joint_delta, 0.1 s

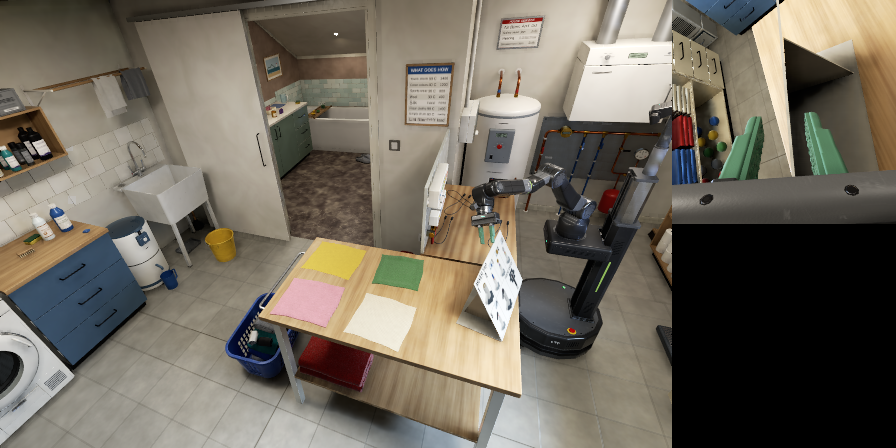R joints -47 56 20 41 79 -18, 521 642 306, -22 71 -67, 85 -19 -48, 34. Torso joints 456. Base. Camera 601 1948 1252, 37 -74 -56, -92 -39 -9

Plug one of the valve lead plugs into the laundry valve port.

R516394666470431502493 B500500500
